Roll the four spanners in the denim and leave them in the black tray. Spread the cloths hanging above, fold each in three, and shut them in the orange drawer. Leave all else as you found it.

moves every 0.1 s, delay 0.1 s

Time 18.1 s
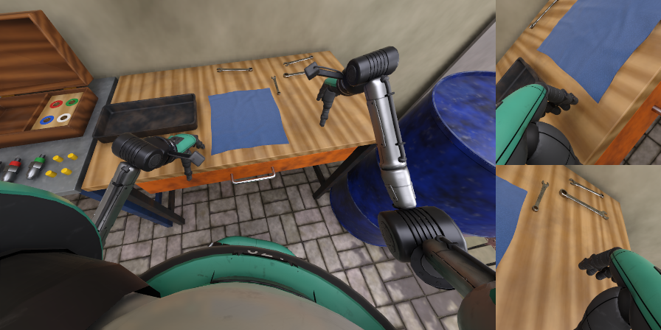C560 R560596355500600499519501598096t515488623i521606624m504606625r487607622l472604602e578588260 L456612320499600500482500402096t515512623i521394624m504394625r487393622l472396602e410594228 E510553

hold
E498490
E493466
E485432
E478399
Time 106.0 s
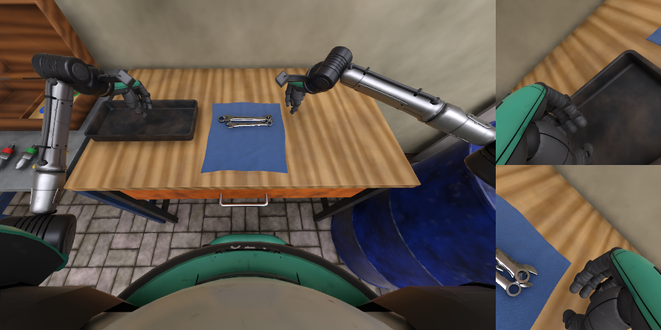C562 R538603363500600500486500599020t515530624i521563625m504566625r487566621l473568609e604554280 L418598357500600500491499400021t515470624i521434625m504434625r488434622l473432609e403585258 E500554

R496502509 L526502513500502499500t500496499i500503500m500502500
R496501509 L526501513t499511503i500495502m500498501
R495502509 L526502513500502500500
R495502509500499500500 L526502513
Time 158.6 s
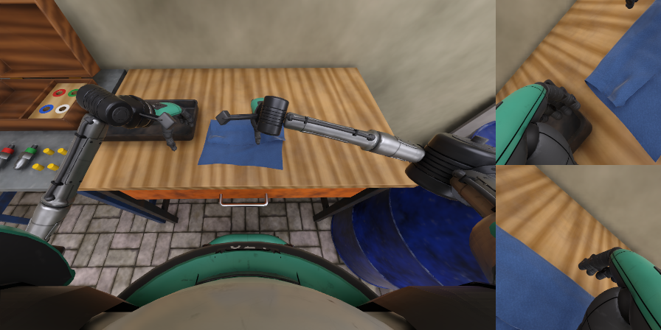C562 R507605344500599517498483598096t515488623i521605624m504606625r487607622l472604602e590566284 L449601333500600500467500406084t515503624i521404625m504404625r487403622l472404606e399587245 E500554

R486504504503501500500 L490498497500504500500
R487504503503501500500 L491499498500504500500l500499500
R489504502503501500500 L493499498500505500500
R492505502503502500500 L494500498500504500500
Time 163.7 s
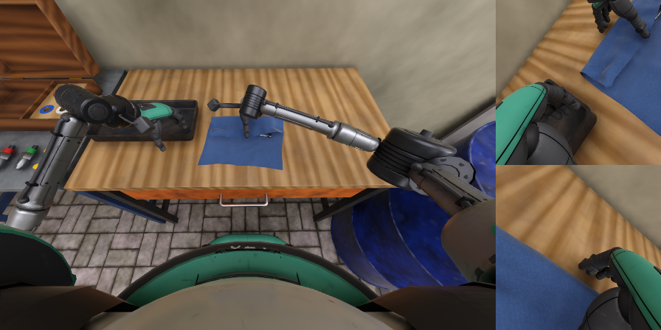C562 R500618360499600504501496600096t515487623i521605624m504606625r487607622l472604602e574568290 L443601332500600500456500410084t515503624i521404625m504404625r487403622l472403606e394583242 E500554

R500501503498500500500
R500501502t500501501
Rt500502501
R500500500500500500500
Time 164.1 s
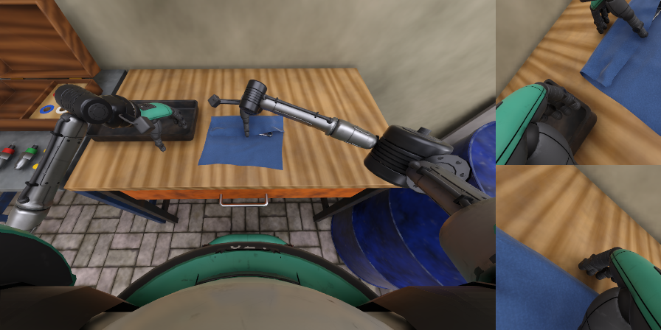C562 R500619361499600500501500600096t515486622i521605624m504606625r487607622l472604602e573568291 L443601332500600500456500410084t515503624i521404625m504404625r487403622l472403606e394583242 E500554

Rt500503501
hold
hold
R500500501t500503501i500499501m500499500r500498500l500499500
R500500502t500503501r500494500l500496502
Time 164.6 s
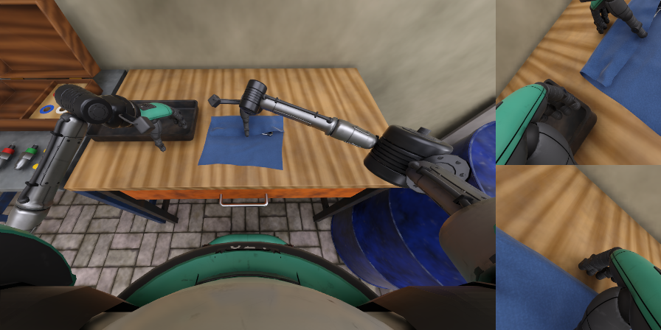C562 R500619361499600500501500600096t515488623i521605624m504606625r487607622l472604602e573568291 L443601332500600500456500410084t515503624i521404625m504404625r487403622l472403606e394583242 E500554

R500500503t500510503i500495502m500497500r500493500l500496502
Rt500505501i500495501m500496500r500498500l500499501
R500500503t500505501m500495500r500498500
Rt500505500i500496500m500495500r500496500l500498501
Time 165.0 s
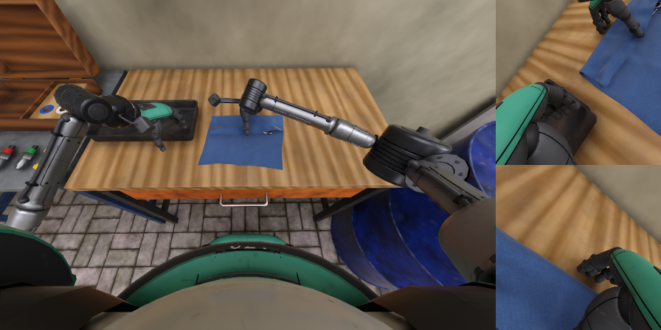C562 R500619362499600500501500600094t515492624i521599626m504602625r488601622l472601604e573568291 L443601332500600500456500410084t515503624i521404625m504404625r487403622l472403606e394583242 E500554

R501500503t500506501m500495500
R501500503t500507501i500497500m500495500r500496500l500498501
R500500503t500506501i500497500m500495500r500496500
R500500502t500506501i500499500m500499500r500496500l500495502
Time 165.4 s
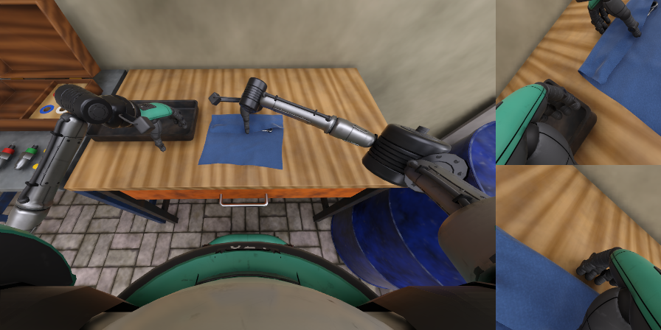C562 R500619363499600500501500600085t515495624i521595626m504596625r488596622l472599605e572567292 L443601332500600500456500410084t515503624i521404625m504404625r487403622l472403606e394583242 E500554

R500500503t501513501i500496500m500498500r500496500l500494503
R500500503t500505500i500497500m500495500r500497500l500501500
R500500503t500503500r500496500l500498501
R500500502t500502500i500497500m500495500r500496500l500496502
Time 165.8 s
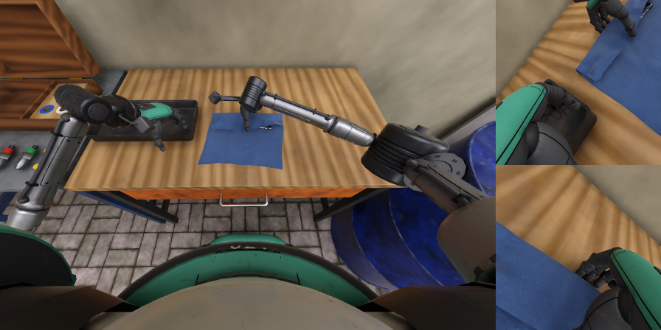C562 R500619364499600500501500600075t515502625i521591626m504591625r488591622l472596607e572567292 L443601332500600500456500410084t515503624i521404625m504404625r487403622l472403606e394583242 E500554

R500500502t500504500m500495500r500496500e499496502
R500500502t500507500i500497500m500495500r500495500l500496501e499496503
R500500503t500505500i500497500m500495500r500496500l500494501
R500501503t500506500i500495500m500495500r500495500l500494500
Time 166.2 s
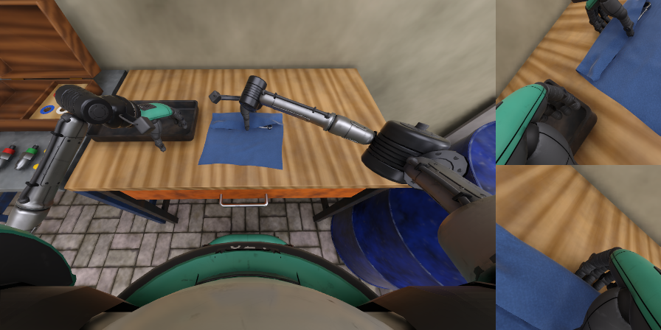C562 R500619365499600500501500600067t515504625i521588626m504585625r488585622l472589609e571566293 L443601332500600500456500410084t515503624i521404625m504404625r487403622l472403606e394583242 E500554

R500500503t500504500i500497500m500496500r500496500l500495500
R500500503t500505500i500497500
Rt500505500i500496500
hold
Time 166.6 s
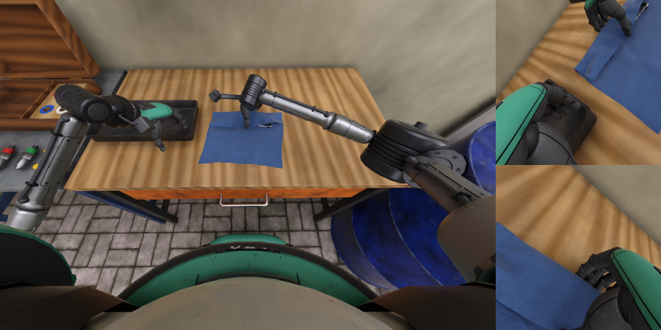C562 R500619366499600500501500600061t515506624i521584626m504581625r488581622l472583609e571566293 L443601332500600500456500410084t515503624i521404625m504404625r487403622l472403606e394583242 E500554

Rt500505500
Rt500505500
Rt500506500
Rt501507500i500497499m500498499r500495500l500495500
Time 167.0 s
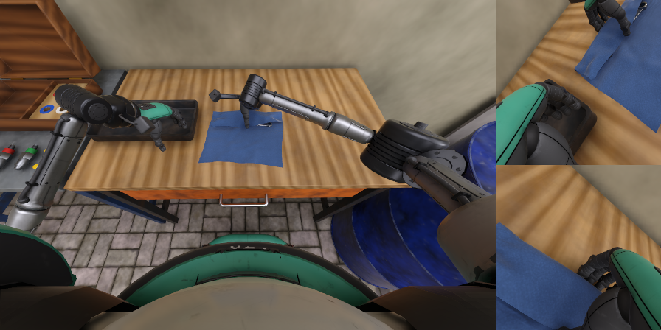C562 R500619366499600500501500600057t514508624i521581626m504581625r488581622l472583609e571566293 L443601332500600500456500410084t515503624i521404625m504404625r487403622l472403606e394583242 E500554

Rt501514499i500492499m500495499r500494500l500493500
Rt501519498i500490499m500494499r500494500
Rt501516498i500492499r500496500l500497500
Rt501512499i500494499m500496500r500496500l500497500
